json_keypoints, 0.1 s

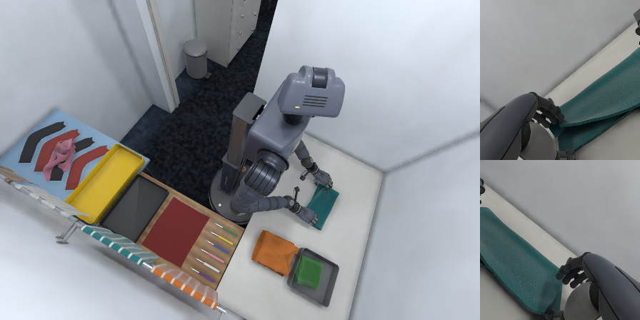R 449 -61 813, 44 5 -90, 89 9 44, 48, tips 15 15 124, 21 79 125, 4 78 125, -12 79 122, -28 81 109. L 445 163 815, 44 -3 -90, -90 5 -44, 48, tips 15 -15 124, 21 -77 126, 5 -79 126, -12 -79 122, -27 -81 109. Base. Camera 48 -497 2085, -10 38 -92, 85 51 12
{"right": {"points": [397.1, -66.4, 921.2, 418.8, -63.6, 798.4, 479.8, -57.7, 828.3], "thumb": [15.3, 15.3, 124.1], "index": [21.1, 78.6, 125.1], "middle": [4.2, 78.3, 124.9], "ring": [-12.5, 78.7, 121.5], "little": [-27.6, 81.2, 109.3]}, "left": {"points": [392.7, 166.8, 922.6, 414.7, 165.1, 799.8, 476.0, 161.6, 829.9], "thumb": [15.3, -14.8, 124.1], "index": [21.0, -77.2, 125.6], "middle": [4.5, -79.1, 125.6], "ring": [-12.3, -79.0, 121.7], "little": [-27.1, -81.1, 109.3]}, "base": [0.0, 0.0, 0.000]}

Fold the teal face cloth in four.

{"right": {"points": [394.4, -66.2, 921.6, 416.0, -63.5, 798.7, 477.3, -57.5, 828.7], "thumb": [15.2, 15.4, 124.1], "index": [21.2, 78.5, 125.1], "middle": [3.9, 79.1, 124.9], "ring": [-12.1, 79.2, 121.1]}, "left": {"points": [390.4, 166.7, 923.0, 412.6, 164.9, 800.2, 473.6, 161.4, 830.2], "thumb": [15.2, -15.0, 124.1], "index": [20.9, -76.8, 125.6], "middle": [3.5, -78.2, 125.5], "ring": [-12.3, -79.2, 121.8], "little": [-27.1, -81.3, 109.3]}}
